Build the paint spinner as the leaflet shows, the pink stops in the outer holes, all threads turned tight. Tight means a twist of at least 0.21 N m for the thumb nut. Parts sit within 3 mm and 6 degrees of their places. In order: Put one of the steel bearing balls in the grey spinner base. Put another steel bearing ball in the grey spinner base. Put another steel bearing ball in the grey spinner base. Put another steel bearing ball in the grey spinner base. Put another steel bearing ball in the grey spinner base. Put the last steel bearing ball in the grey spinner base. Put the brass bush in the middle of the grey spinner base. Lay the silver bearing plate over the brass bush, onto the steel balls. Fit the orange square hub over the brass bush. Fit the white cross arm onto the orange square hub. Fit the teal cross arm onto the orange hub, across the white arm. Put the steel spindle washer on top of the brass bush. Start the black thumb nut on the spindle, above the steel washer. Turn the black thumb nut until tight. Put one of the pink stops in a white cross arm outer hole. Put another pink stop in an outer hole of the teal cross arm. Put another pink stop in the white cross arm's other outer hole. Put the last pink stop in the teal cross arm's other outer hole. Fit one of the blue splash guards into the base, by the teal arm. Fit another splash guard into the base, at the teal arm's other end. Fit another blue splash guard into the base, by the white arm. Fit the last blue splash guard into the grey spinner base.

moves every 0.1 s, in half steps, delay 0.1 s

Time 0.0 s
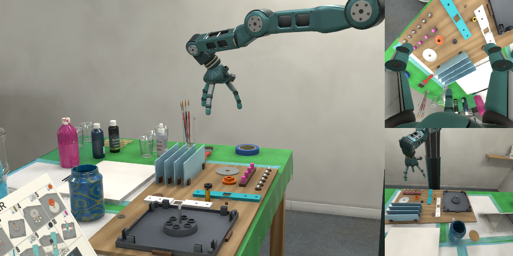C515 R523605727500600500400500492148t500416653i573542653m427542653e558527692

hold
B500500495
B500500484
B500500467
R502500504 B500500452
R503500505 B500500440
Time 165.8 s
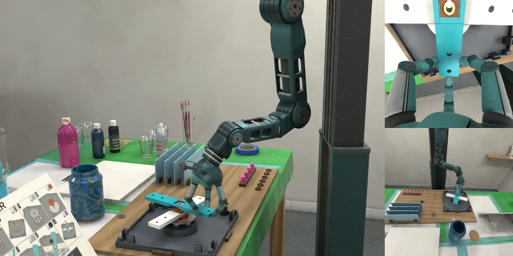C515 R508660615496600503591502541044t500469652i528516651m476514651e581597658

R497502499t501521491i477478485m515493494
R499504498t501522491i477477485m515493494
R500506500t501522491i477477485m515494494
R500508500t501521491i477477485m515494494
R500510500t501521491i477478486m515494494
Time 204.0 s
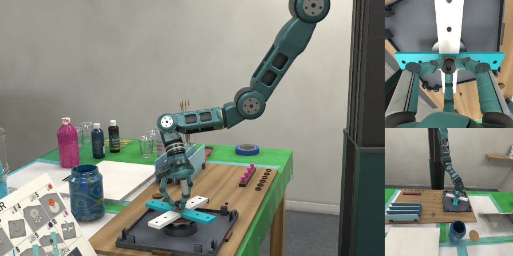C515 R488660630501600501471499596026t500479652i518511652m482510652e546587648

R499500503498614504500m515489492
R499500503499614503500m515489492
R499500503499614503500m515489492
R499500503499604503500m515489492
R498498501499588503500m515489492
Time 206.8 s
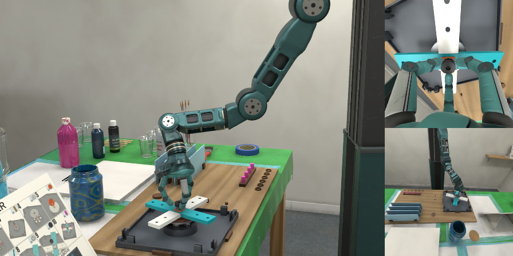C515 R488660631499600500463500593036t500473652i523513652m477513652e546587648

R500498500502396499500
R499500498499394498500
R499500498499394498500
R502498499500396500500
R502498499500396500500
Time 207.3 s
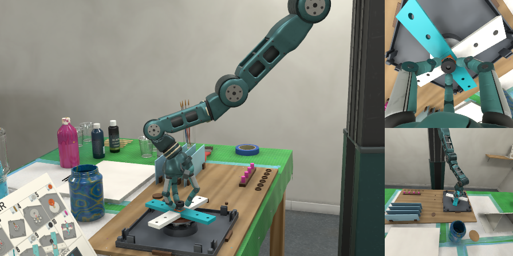C515 R487660631500600499401500512036t500473652i523513652m477513652e530575642

R502500499500394500500
R499500498501394502500
R502500499503394501500
R502500499503394501500
R502500499500396500500
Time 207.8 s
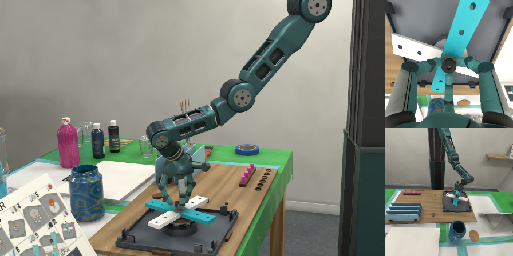C515 R487660630500600500434500425036t500473652i523513652m477513652e534577634

R501500502500396500500
R501500502500396500500
R503500501500394500500
R502500499501394502500
R502502499501394502500
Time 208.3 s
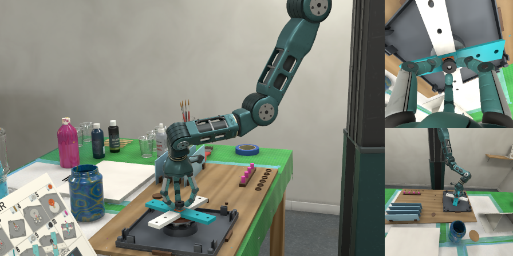C515 R487660630500600499524499403036t500473652i523513652m477513652e551588635

R503502501500394500500
R501500502500396500500
R501500502500396500500
R499500503501402502500
R499500503499418503500
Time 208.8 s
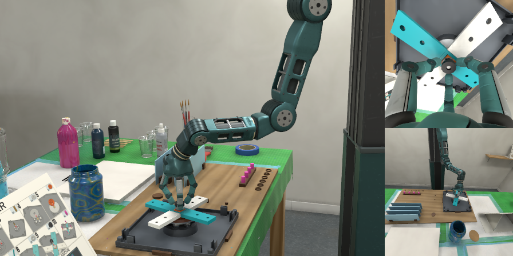C515 R488660630501600500594499465036t500473652i523513652m477513652e566595641

R498500501498444501500
R498500501500472500500
hold
R502500499500500500500
hold
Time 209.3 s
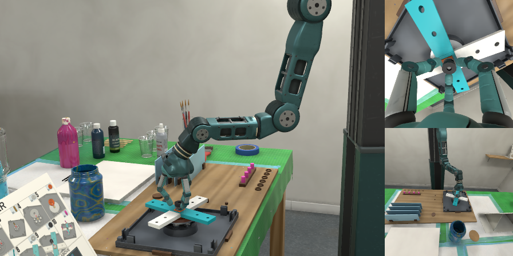C515 R487660631500600500600500499036t500473652i523513652m477513652e569596644

hold
hold
R500502500t500501500i499500500m501499500
R500504500t500504500i497498500m504498500
hold
R500500500500504500500t500504500i497498500m504498500
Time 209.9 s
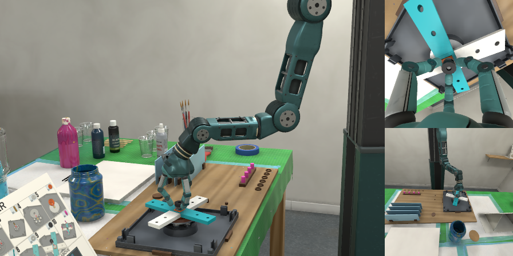C515 R488660630500600500600500498034t500475652i522513652m478513652e569596644

R500500500500526500500t500504500i497498500m499500500
R500500500500552500500i497498501
R500500500500578500500t500499500i499500500m501499499
R500500500500596500500t500504498i494496497m508495497
R500500500500604500500t500510496i488493493m514492494
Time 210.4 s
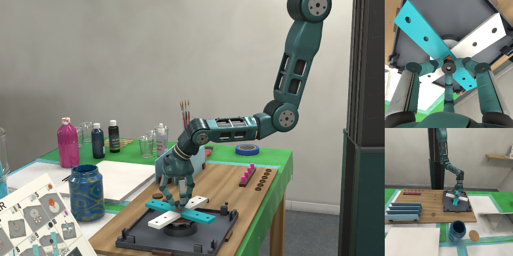C515 R488660630500600500593500464029t500478653i519511653m479512652e567595642

R497500499500606500500t500514494i485491492m517490492
R497500499500606500500
R497498499500606500500
R497498499500606500500
R497498499500606500500t500512495
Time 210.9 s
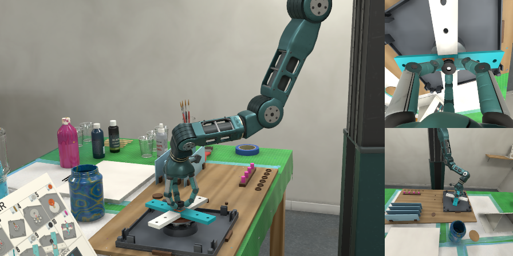C515 R488660630500600500524500403026t500479652i518510652m481511652e553589636

R497498499499606498500
R497498499499606498500
R498498501499606498500
R497498502497606499500
R497498502498606501500
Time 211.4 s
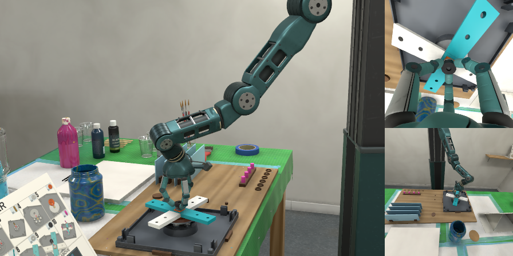C515 R488660630500600501434500425026t500479652i518511652m481511652e535578633

R498498501498608501500
R498498501497608499500
R497498502497606499500
R497498502498606501500
R499498503497608502500i486490492m515491493
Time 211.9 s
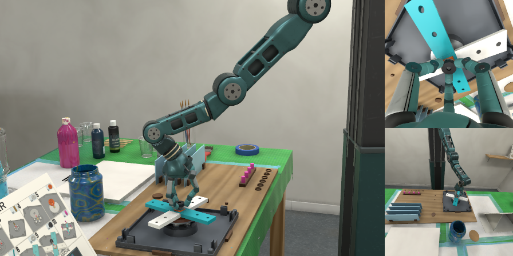C515 R488660630501600501401500512026t500479652i518511652m481511652e529573640

R499498503497608502500i486490492m514491493
R499498503498608501500i486490492m514491493
R499498503499608503500i486490492m514491492
R499498503498608504500i486490492m514491492
R499498503498608504500i486490492m514491492
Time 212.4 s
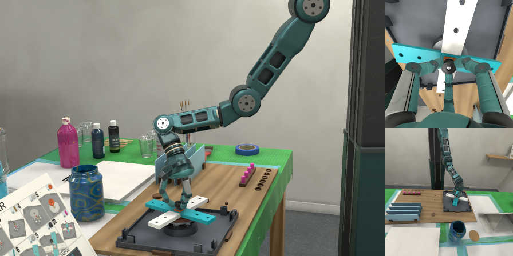C515 R488660630501600501453499588026t500478652i518511652m481511652e543585647

R499498503499608503500i486490492m514491493
R499498503499608503500i486490492m514491493
R499498503498608504500t500513494i486490492m514491493
R501498502498608504500i487489492m514491493
R501498502499604503500t500512494i487489492m514491492
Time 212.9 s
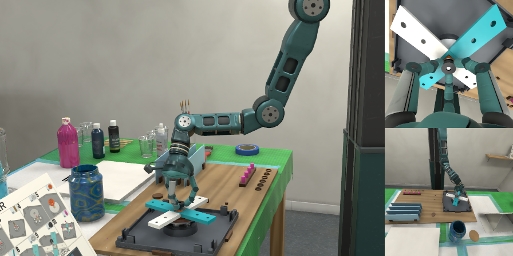C515 R488660630501600501547499588026t500478652i518510652m481511652e561593648

R500496500499590503500t500513494i487489492m514491492
R500496500501570504500i487489492m514490492
R498496501501540504500i487489493m514490493
Ri487489493m514490493
Rt500511495i490490494m512492494
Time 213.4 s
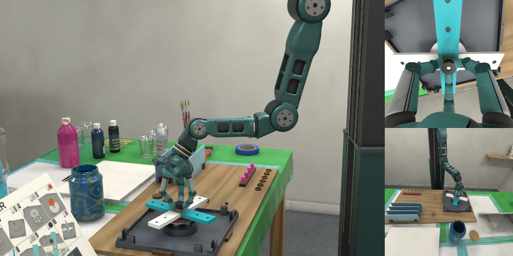C515 R488660630501600500593499537026t500478652i518510652m481511652e569596646

Rt500509496i492492495m510493495
Ri492492495m510493495
Ri492492495m510493495
Ri492491495m510492495
R498494501i492491495m510492495
Ri492491495m510492495
Ri491491495m511492495
Rt500511496i490490494m513491494
Rt500512495i488489493m514489493
R500494500t500506498i494494497m507494497
Rt500499500i500500501m500500499
R500494500i501500500m499500500
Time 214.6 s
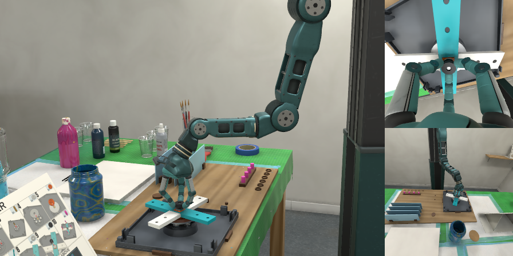C515 R488660630500600500593500536027t500479652i518510652m481511653e569596646

Rt500498500i501501500m499501500
R503498501499486498500t500498500i502501499m499501500
R503500501499462498500t500497499i502501499
R501502502502436499500t500498500i502501500m498501500
R500502500502412499500i502501500
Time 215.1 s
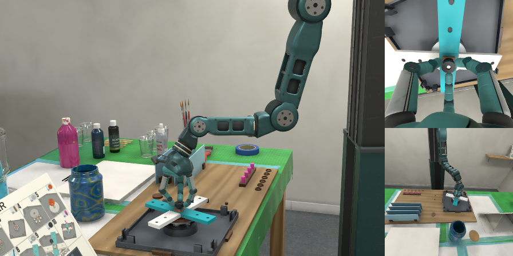C515 R488659630500600500588500548033t500476652i520512652m478513653e568596646

R500500500500398500500t500499500
R498500501498394501500t500499500i502501500
R498500501500394500500
R497500499500394500500m500500499
R497500499499394498500
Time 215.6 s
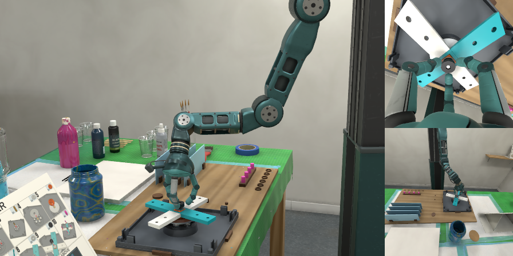C515 R488659631500600501518500598037t500474652i523513652m476514653e556592648

R500498500499394498500
R500498500502394499500
R500500500502396499500
R499500498500396500500
R499498498500396500500
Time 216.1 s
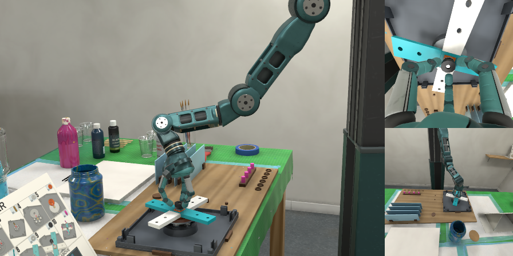C515 R488659631500600501429499570037t500474652i523513652m477514652e538582646

R501498497500394500500
R502498499502394499500
R502500499502394499500
R499500498500396500500
R499500498500396500500
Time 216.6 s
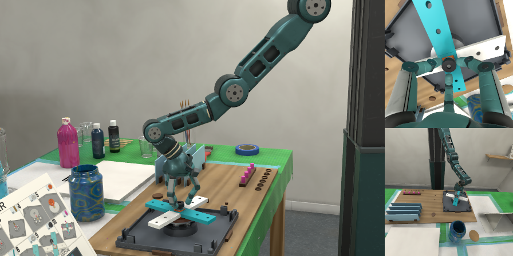C515 R488659631500600500402500481037t500474652i523513652m477514652e529574638

R500500500500396500500
R503500501502394499500
R503500501502394499500
R502500499500394500500
R500500500501394502500
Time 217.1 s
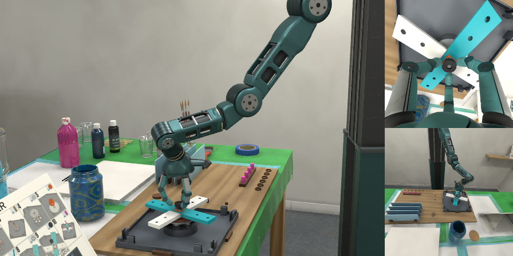C515 R487659630500600500460500408037t500474652i523513652m477514652e540582633

R503500501501394502500
R503500501500396500500
R501500502500396500500
R501500502500396500500
R503502501500394500500
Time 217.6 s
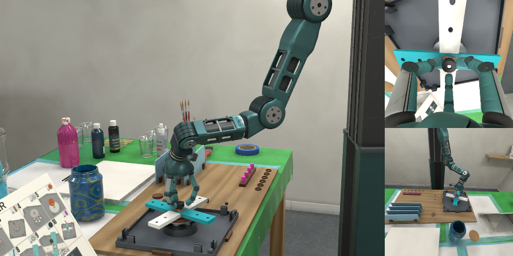C515 R487659630500600500553500415037t500474652i523513652m477514652e558592637

R500502500498394501500
R498500501499404503500
R499498503501422502500
R501500502501446502500
R498500501
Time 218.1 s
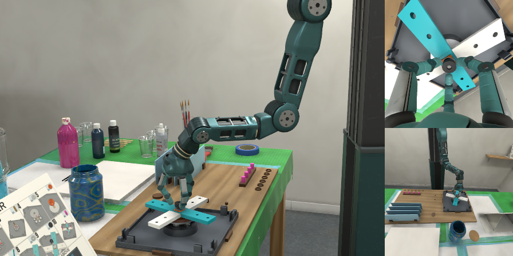C515 R487659630500600500598500481037t500474652i523513652m477514652e569596644

R500500500500494500500
R500500500
hold
hold
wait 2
R502504499
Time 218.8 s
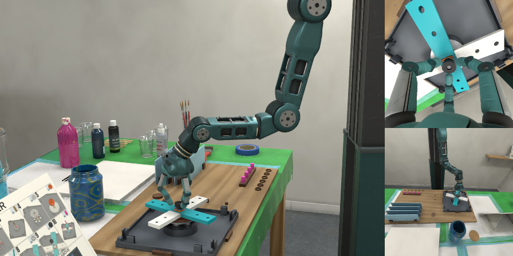C515 R487659631500600500600500498037t500474652i523513652m477514652e569596644

hold
hold
hold
R503502501t500504500i496498500m504498500
R503504501
R500504500t500504500
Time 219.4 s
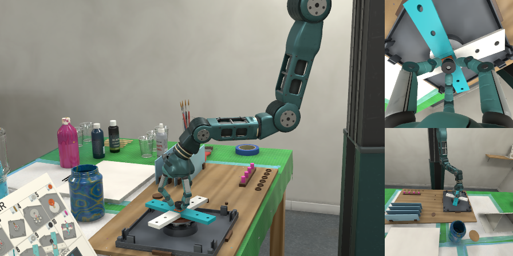C515 R488660630500600500600500498034t500475652i522513652m478513652e570596644

R500502500499504498500t500499500i496498500m504498500
R500500500499526498500i496498500m504498500
R500500500500552500500i496498500m499500500
R500500500500578500500t500504499i497498499m503498499
R499500498500596500500t500509497i491495495m510494495
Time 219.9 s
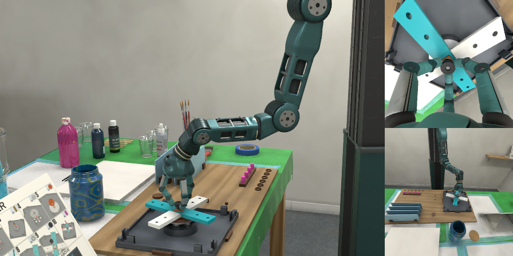C515 R488660630500600500598499479030t500475652i518511653m480511653e569596643

R496500498501604502500t500513495i487492492m516491492
R496500498501606502500t500513495i486492492m517490491
R496498501500606500500t500513495
R496498501500606500500
R496498501500606500500
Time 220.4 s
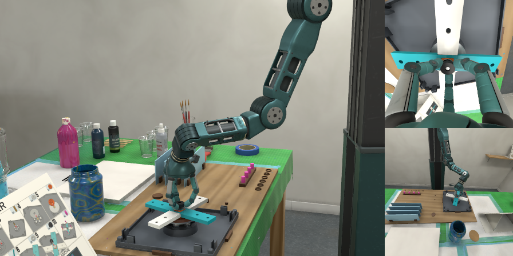C515 R488661630500600500534500406026t500477652i517510651m481511652e557591637

R497498502499606498500
R497498502499608498500
R498498504499608498500
R498498504499606498500
R499498506499606498500
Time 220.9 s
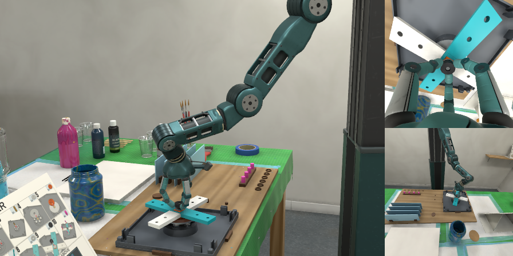C515 R488661630499600500450500414026t500477652i517510651m481511652e539580633

R501498504499608498500
R501498504497608499500
R501498504497606499500
R502498503497606499500
R502498503498608501500
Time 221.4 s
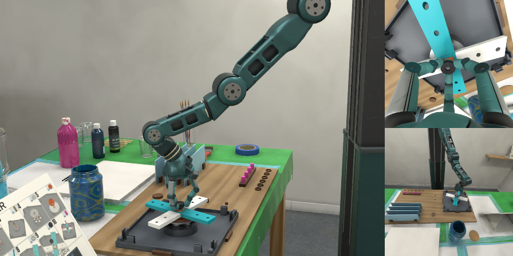C515 R487661630500600501400500502026t500477652i517510652m481511652e528572638

R502498503498608501500
R504498502498608501500i486493493
R504498502497608502500i486493493m516491492
R504498502497606502500i486493493
R504498502497608502500i486493493m516492492
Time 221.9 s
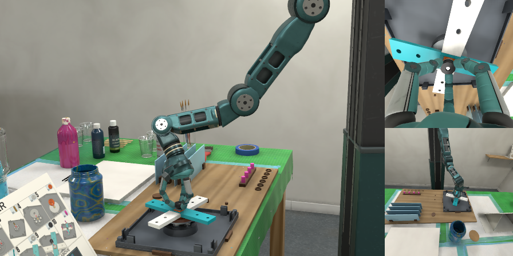C515 R487661630500600502437499578026t500477652i517510652m481511652e539583646

R504498499498608501500t500513494i486494493m516492492
R504498499498606501500i486494493m516492492
R504498499497606502500i486494493m516492492
R503498498498608504500i486494493
R503498498499608503500i486494493m516492491
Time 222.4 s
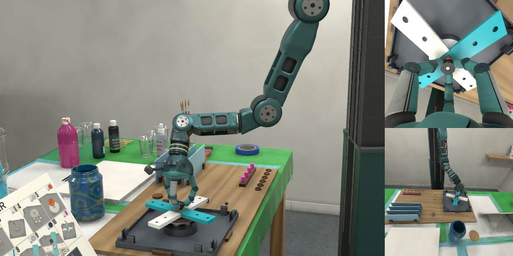C515 R488661631501600501538499592026t500477652i517510652m481511652e557592648

R502496499499604503500i486494493m516492491
R501496497499590503500i486494493m516492491
R499496496499570503500i487494494m516492492
R498496497498540504500i487494494m516492492
Ri487494493m516492492
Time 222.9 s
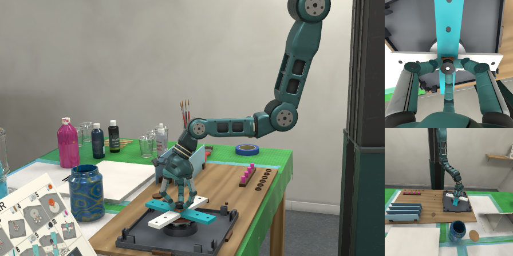C515 R488661631501600500592499538026t500477652i517510652m481511652e569596646

Ri486494493m516492492
Rt500511496i489496495m514493494
Rt500509496i491496496m511495495
R499494498500500500500t500503499i497499499m504498499
Rt500499500i501500500m500500499
Rt500499500m499501500
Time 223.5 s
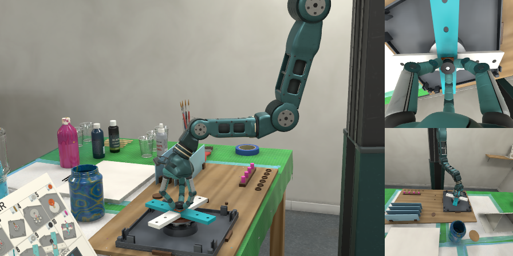C515 R488661631501600500593499536028t500476652i517510652m481511653e569596646

R499496498498496501500t500498499i501501499m499501499
R499498498500474500500t500498500i501501500m499501500
R500500500500448500500i500500499
R500500500500422500500t500501500
R500500500500404500500t500501500
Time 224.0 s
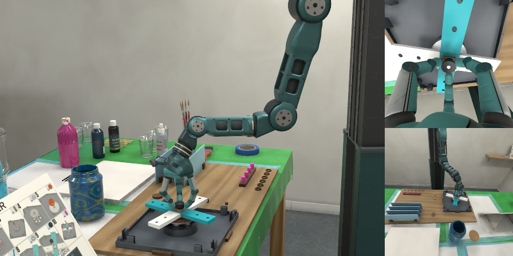C515 R488660630500600500585500553033t500474652i520512652m479512652e568596646

R498500501500396500500
R498500501500394500500
R497500499500394500500
R497500499499394498500
R500498500499396498500
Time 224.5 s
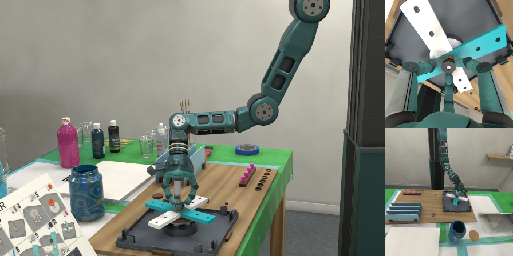C515 R488660630500600501508499600032t500475652i520512652m479512652e554591648

R500498500500396500500
R500500500500394500500
R502500499500394500500
R501498497502394499500
R501498497502396499500
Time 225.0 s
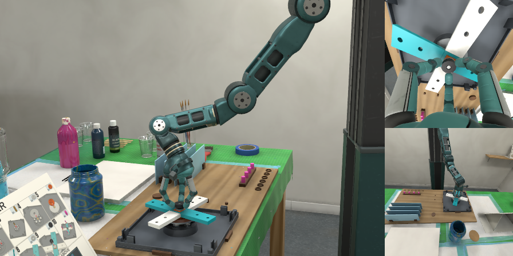C515 R488660631499600500417499555033t500475652i521512652m479512652e537581645

R500498500500396500500
R500500500500396500500
R502500499502394499500
R502500499502394499500
R500500500500394500500
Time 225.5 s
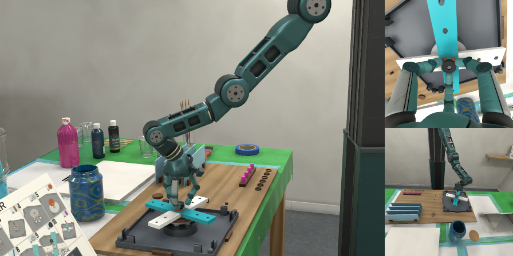C515 R488660630499600500407499462033t500475652i521512652m479512652e530574637

R500500500500394500500
R502500499500396500500
R502500499501396502500
R501500502501394502500
R501500502502394499500t500499500i502501500m499501500
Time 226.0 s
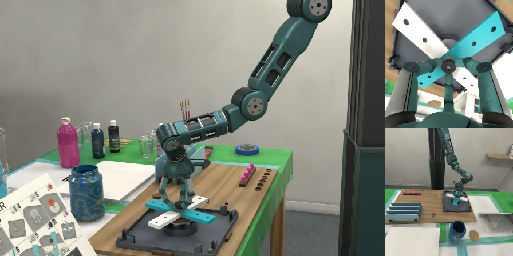C515 R488660630500600499469499405032t500475652i520512652m479512652e543583633

R501500502502396499500
R502500499500396500500
R503500501498394501500
R501500502498394501500i501501501
R501500502501396502500t500499500m499500500
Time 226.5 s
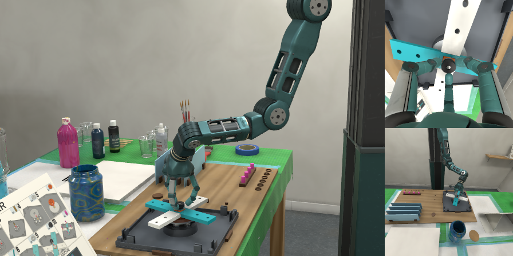C515 R488660630501600499561499421035t500474652i522513652m478513652e560593638

R500500500501398502500
R500500500498412501500
R498500501498432501500
R499500503501462502500
R499500503501486502500
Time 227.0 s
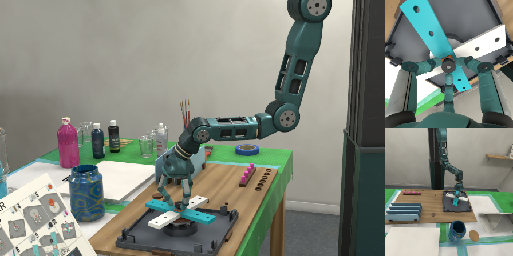C515 R488660630500600500600500496037t500473652i523513653m477513652e569596644

hold
hold
R502504499t500502500i497498500m502499500
R502508499t500504500i495497500m504498500
hold
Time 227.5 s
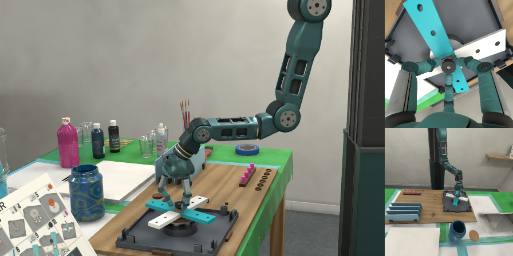C515 R488660630500600500600500499035t500474652i522513653m478513652e570596644

Rt500504501i495497500m504498500
Rt500499500i499500500m504498500
R500500500499504498500t500504498i493496496m506496497
R500500500499526498500t500514493i481489489m518490490
R498500501500552500500t500523489i472484482m526485483
R500500500500578500500t500518492i478487487m521488487
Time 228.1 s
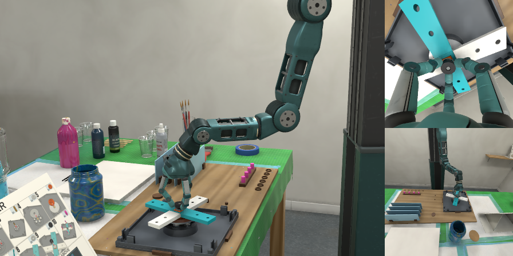C515 R488661630500600499600499491027t500477652i518510652m482511652e569596644

R500498500500596500500
R499498498500604500500t500518491i478487486m522487486
R497498499502606499500t500521490i475485484m525485484
R498498501502606499500t500523488i472484481m528484481
R498498501500608500500t500524488i471483480m529483480
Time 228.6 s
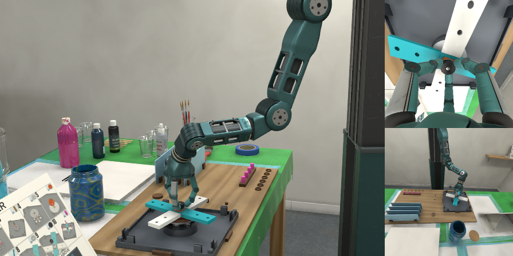C515 R488661630500600499560499420026t500478652i517510652m482511652e560593638

R498498501500606500500
R498498501500606500500m529483480
R498498501500606500500
R498498501499606498500
R499498503499606498500
